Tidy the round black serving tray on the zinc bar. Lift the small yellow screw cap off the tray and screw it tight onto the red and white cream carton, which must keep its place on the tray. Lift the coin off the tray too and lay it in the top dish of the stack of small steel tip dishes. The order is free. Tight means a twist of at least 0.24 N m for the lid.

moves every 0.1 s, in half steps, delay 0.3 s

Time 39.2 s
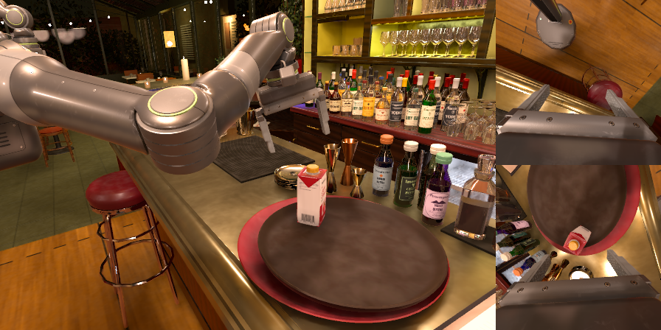C522 R524552407526596505404526487110e477526345 L324532511500600500421500562110e266440486

hold
hold
R494498497
R494498497
hold
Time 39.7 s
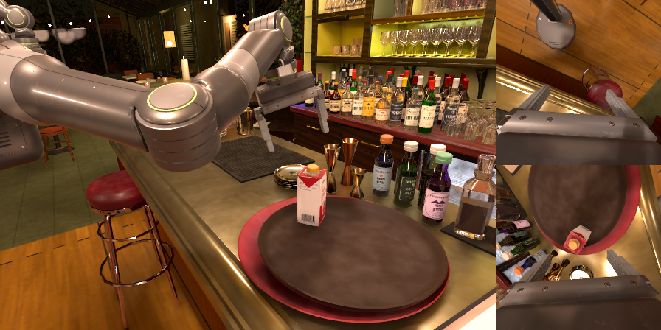C522 R524553407526597505404526487110e477526345 L325532511500600500421500562110e266440486

hold
hold
hold
hold
hold
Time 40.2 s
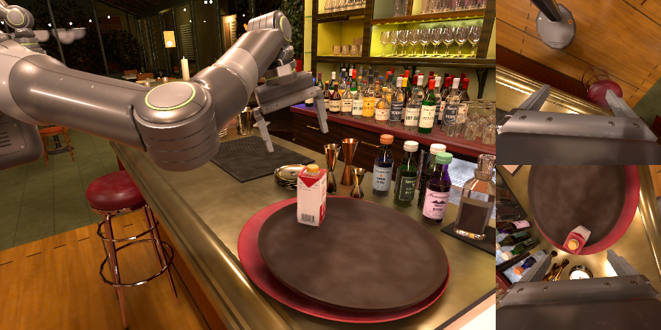C522 R524553407526597505404526487110e477526344 L325532511500600500421500562110e266440486

hold
hold
hold
hold
hold
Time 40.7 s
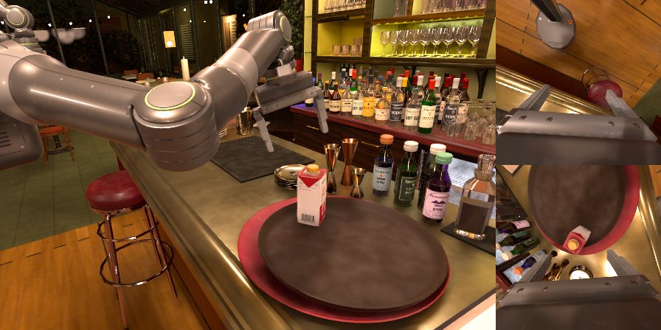C522 R524553407526597505404526487110e476525344 L325532511500600500421500562110e266440486

hold
hold
hold
hold
hold
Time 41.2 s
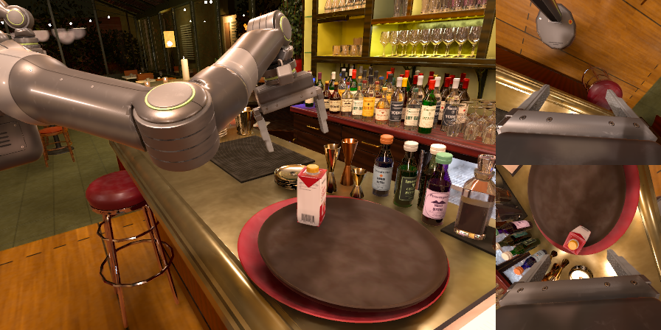C522 R524553407526597505404526487110e476526344 L325532511500600500421500562110e266440486

done
